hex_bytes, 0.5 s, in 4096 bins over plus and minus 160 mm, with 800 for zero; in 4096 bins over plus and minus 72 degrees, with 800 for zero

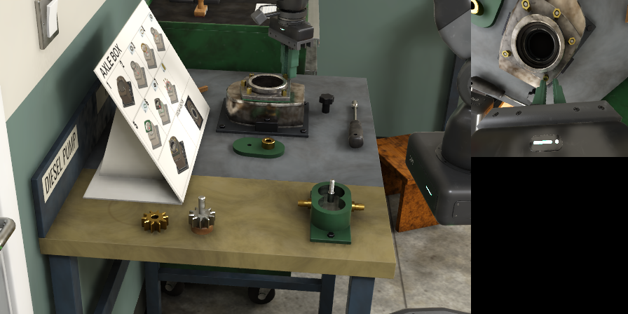R 137 659 1615, 1 100 0, -55 0 84, 12. Base. Camera 1608, 1 48 88, 100 -2 0

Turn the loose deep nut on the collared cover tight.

75B80F7FC800800800E17808802804
